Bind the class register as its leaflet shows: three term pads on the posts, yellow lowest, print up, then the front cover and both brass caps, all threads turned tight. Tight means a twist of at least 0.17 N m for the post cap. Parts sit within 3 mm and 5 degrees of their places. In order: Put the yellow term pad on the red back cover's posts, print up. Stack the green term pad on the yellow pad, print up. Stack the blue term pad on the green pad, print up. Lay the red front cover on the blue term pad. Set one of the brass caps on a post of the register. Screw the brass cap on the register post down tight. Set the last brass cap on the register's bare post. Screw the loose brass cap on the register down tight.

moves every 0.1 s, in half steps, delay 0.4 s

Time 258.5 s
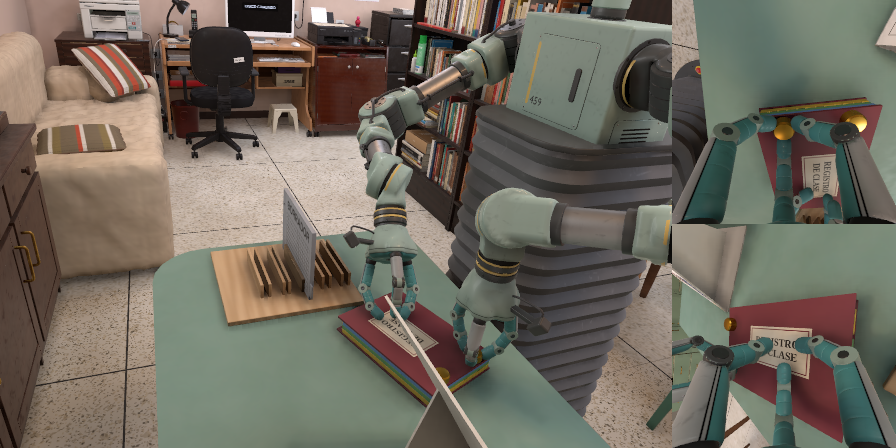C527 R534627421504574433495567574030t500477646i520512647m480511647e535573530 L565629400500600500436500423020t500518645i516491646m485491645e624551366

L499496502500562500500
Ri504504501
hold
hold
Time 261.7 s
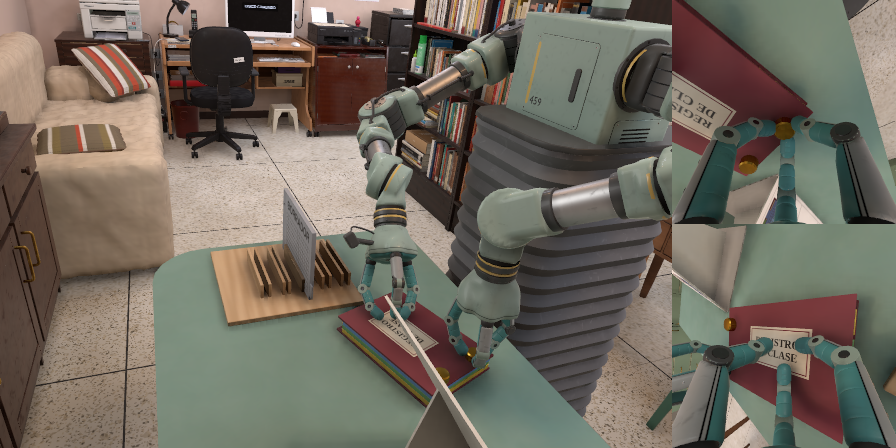C527 R534628421504574433495567574030t500477646i520511647m480512646e535573530 L565630399500600500596500528018t500518645i511488645m484496645e613531367

hold
Ri503504501 L501496504500506500500
L503496503500526500500t499486493m511508493
L505498503500548500500t499485493m500510499
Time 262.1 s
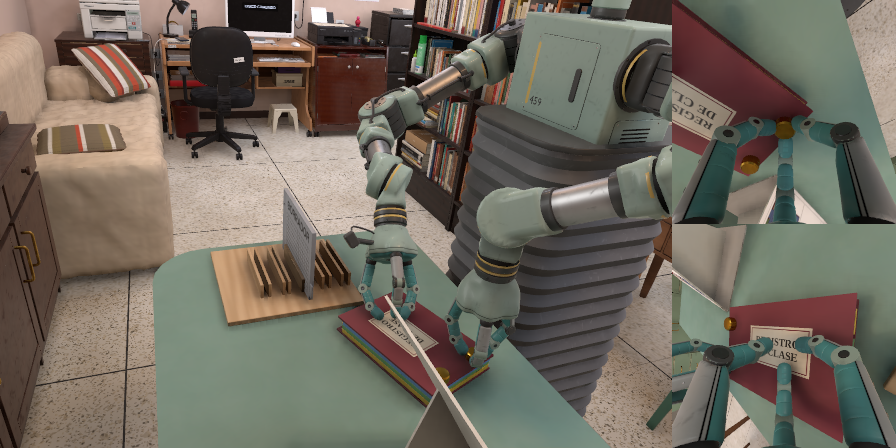C527 R535627421504574433495567574030t500477646i520511647m480512647e535573530 L565629399500600500596500527018t500519646i512489645m485493645e613531367

L504498501500568500500t499483491i490514491m495511501
L504500499499574498500t499481491i490504495m495514501
L503502497499556498500t499481491i490497498m497517499
Ri502505501m493511503 L503502495499534498500i491496498m498519497
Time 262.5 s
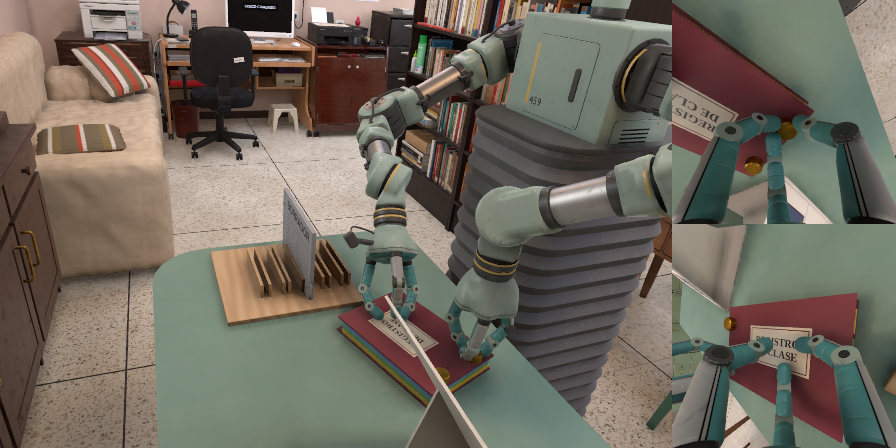C527 R535627421504574433495567574030t500477646i520511647m480511647e535573530 L564629400500600500599500517016t500520646i514502642m500486639e613530367

Lt500484492m500522495
Lt500484492i492496498m501524494
Li492495499m501525494
hold
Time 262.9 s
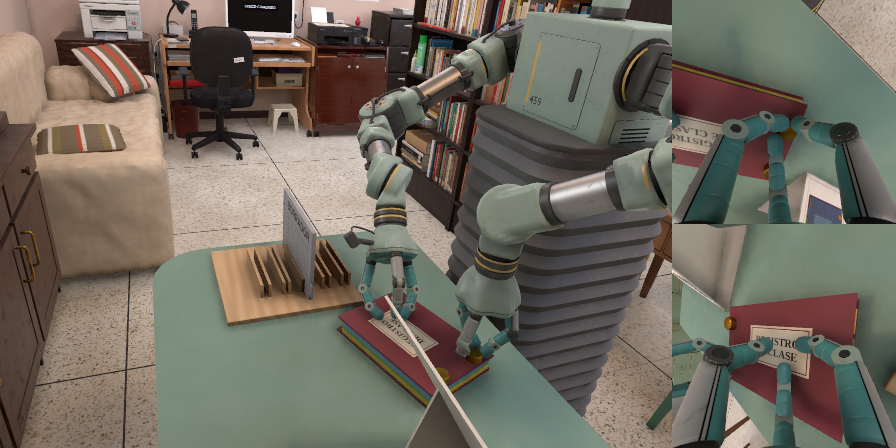C527 R535628421504574432495568574030t500477646i521511647m480511647e535574530 L565629401500600500599500485014t500517646i511504641m495485642e612528368

Ri501505501 Li493495499m501525493
Rm493512502 L502502493
L502498493
L502490493
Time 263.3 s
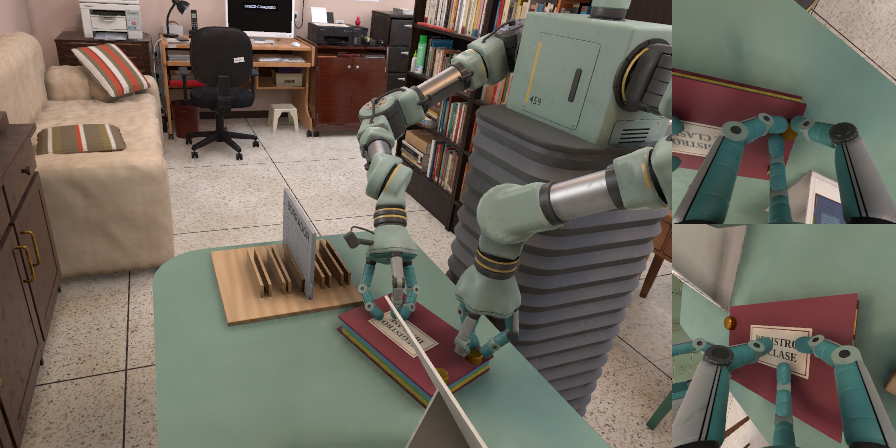C527 R535628421504574432495568573030t500477646i520511647m480511647e535574530 L565628401500600500598500483013t500518646i510500642m494486643e612528368

L504480493t500482490i494497498m502525492
L505472494t500487493i498496500m500522494
L505468496t500495498i498501498m503511496
Ri502506502 L506468498
Rm496513503 L505474503i499503499m504501498
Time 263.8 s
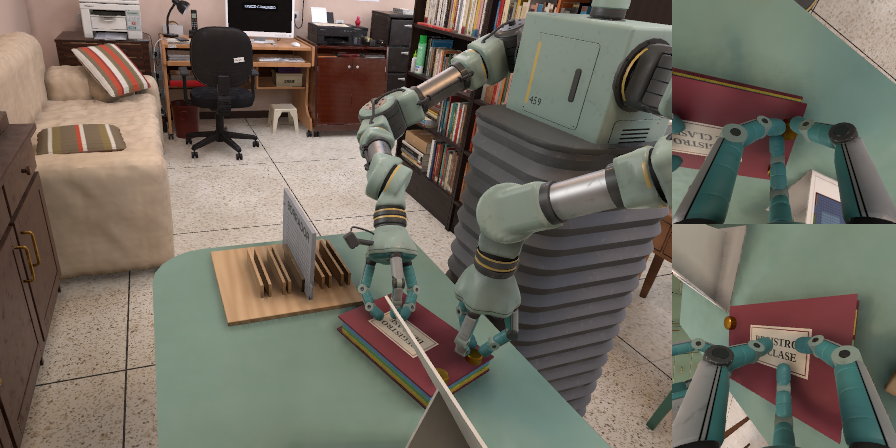C527 R534628421504574432495568573030t500477646i520511646m479511646e535574530 L564627400500600500598500482008t500514644i506496642m493487644e612527368

Lt500499500i497503499m505501498
Rm496512503 Lt500507504i508496505m495495504
Rm496512503 Lt500501501i500500501m502500500
Lt500504504i505498504m497497504
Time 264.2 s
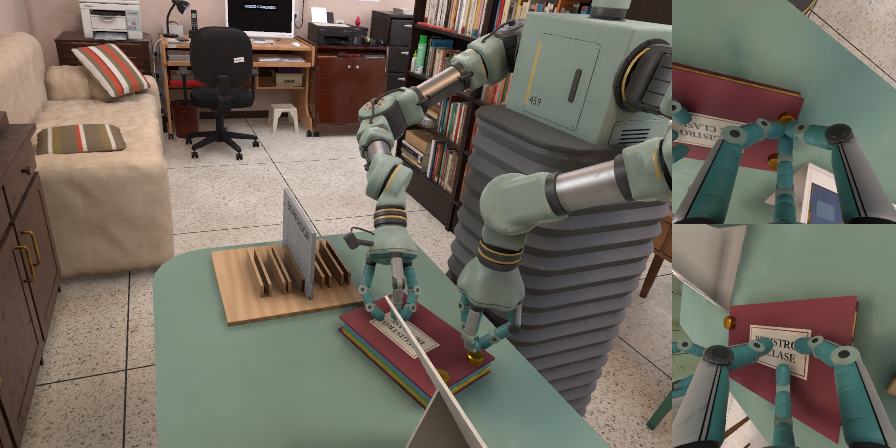C527 R535628420504574433495568574031t500477646i520511646m479511646e535574530 L565623399500600500599500483000t500509642i506496641m492497642e613525367

Ri502506501m497512503 Lt500500501i499501500m501500500
Lt500494498i492505496m508504496
Lt500499500i499500500m501500500
Lt500501501i503498502m496498502
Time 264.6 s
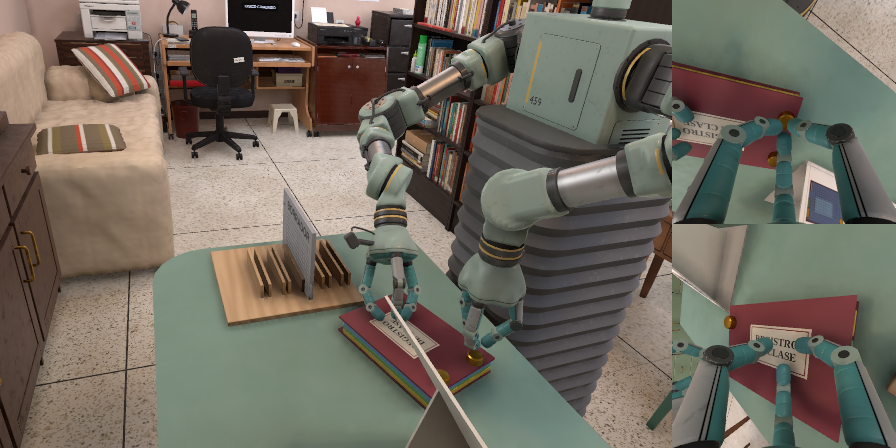C527 R535627420504574432495568573031t500477646i520511647m479511647e535574530 L565623400500600500599500483007t500513645i509495645m491495645e613525367

Rm497513502 Lm495497503
Li503498502
R501498502500500500500
Rm498513502
hold
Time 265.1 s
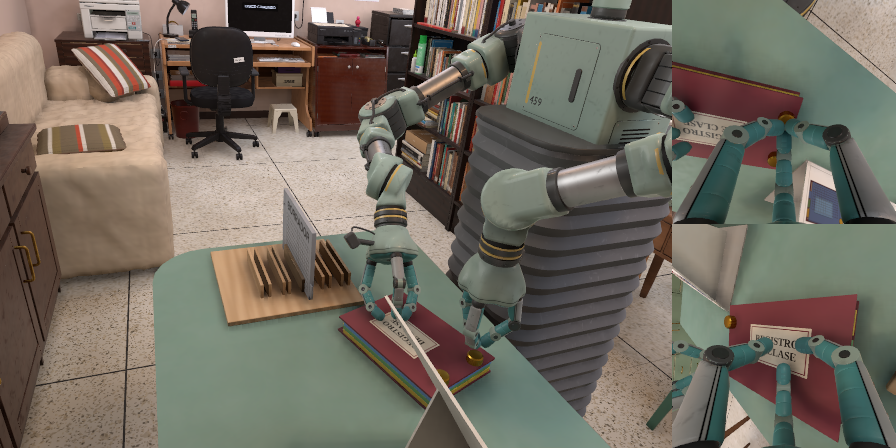C527 R535627420504574432495568573031t500477646i520512647m479511647e535574530 L565623400500600500599500483006t500512646i509495645m491495645e613525367

Ri502503501m498511502
Rm498509501
Ri502501501 L501496502500480500500t500508500i507496500m493496500
Rm498508501 L501496502500438500500t500513500i511493500m489493500
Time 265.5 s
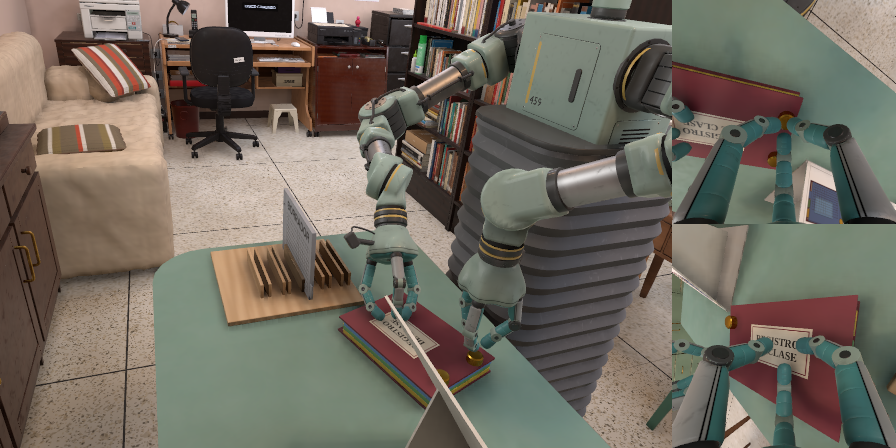C527 R535627420505573432495568573032t500477646i520514647m479514647e535573530 L565623400500600500599500483010t500513646i511494647m489494646e613525367

Ri501500501m498507501 L501498502500394500500
Ri501500501 L502498501498366501500i507496500
Ri501499500m499506501 L503498503498352501500
Ri501499500 L501496504498348501500
